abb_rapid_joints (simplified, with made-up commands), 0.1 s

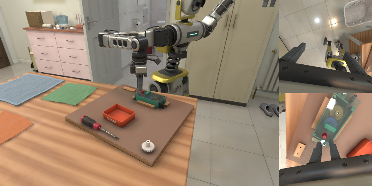R joints 93 133 -88 136 -88 95 124, 150 -458 1024, 0 0 -100, 85 -52 0, 21. L joints -21 147 49 71 139 -114 28, 386 265 1375, 0 0 -100, 0 -100 0, 110. Torso joints 463. Base. Camera 733 -957 1400, -67 57 -47, 65 76 0
T_ROB_R: MoveAbsJ [93.0,132.9,-87.5,136.0,-88.2,94.6,124.5], v10, fine, tool0;
T_ROB_R: g_MoveTo 21.3;
T_ROB_L: MoveAbsJ [-20.5,146.7,49.4,71.2,138.9,-114.0,27.7], v10, fine, tool0;
T_ROB_L: g_MoveTo 110.0;
Set_torso [463.3];
Set_base [0.0,0.0,0.0];

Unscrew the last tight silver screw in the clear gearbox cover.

T_ROB_R: MoveAbsJ [92.6,135.5,-87.2,135.7,-88.2,94.5,145.8], v150, fine, tool0;
T_ROB_L: MoveAbsJ [-20.5,146.9,49.5,70.7,139.0,-114.2,27.5], v20, fine, tool0;
Set_torso [461.7];
Set_base [-0.1,0.0,0.0];
